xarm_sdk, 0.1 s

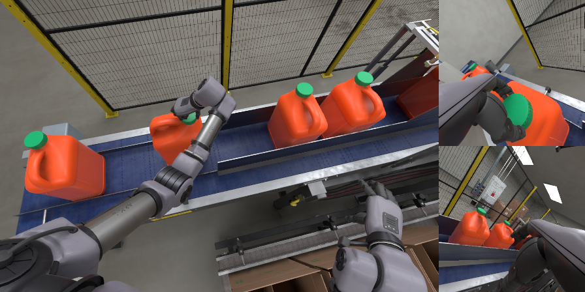R 460 -302 922, 43 0 -90, 90 0 43, 96, tips 15 -12 123, 26 105 124, 5 106 125, -16 106 122, -40 102 103. L 557 334 820, 0 0 -100, 23 -97 0, 62, tips 15 -10 124, 24 -88 125, 5 -87 125, -12 -42 56, -27 -39 52. Base. Head 26 66. Camera 214 26 1497, 37 18 -91, 43 -90 0
right.set_servo_cartesian([460.3, -301.9, 922.2, 154.7, 0.0, 90.0])
right.set_gripper_position(850)
right.move_thumb(15.1, -12.1, 123.0)
right.move_index(25.9, 105.5, 124.4)
right.move_middle(5.0, 106.4, 125.3)
right.move_ring(-16.1, 106.2, 121.7)
right.move_little(-39.7, 102.1, 103.2)
left.set_servo_cartesian([557.2, 334.5, 820.4, -179.8, -0.1, 13.4])
left.set_gripper_position(551)
left.move_thumb(14.6, -10.4, 124.4)
left.move_index(24.2, -88.0, 125.4)
left.move_middle(5.0, -87.3, 125.0)
left.move_ring(-11.7, -41.9, 56.1)
left.move_little(-27.5, -39.0, 51.7)
base.move(0.0, 0.0, 0.0)
head.move(25.8, 66.0)

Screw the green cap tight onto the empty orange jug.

right.set_servo_cartesian([460.3, -301.7, 921.9, 154.7, 0.0, 90.0])
right.move_thumb(15.0, -12.0, 123.1)
right.move_index(25.9, 105.4, 124.4)
right.move_middle(5.0, 106.3, 125.3)
right.move_ring(-16.1, 106.2, 121.8)
right.move_little(-39.7, 102.0, 103.2)
left.set_servo_cartesian([557.2, 334.5, 817.4, -179.8, -0.1, 7.9])
left.set_gripper_position(423)
left.move_thumb(19.7, -53.5, 112.3)
left.move_index(22.3, -64.5, 122.5)
left.move_middle(5.0, -63.7, 120.0)
left.move_ring(-11.6, -42.1, 55.7)
left.move_little(-27.3, -39.2, 51.3)
base.move(-0.1, 0.3, 0.0)
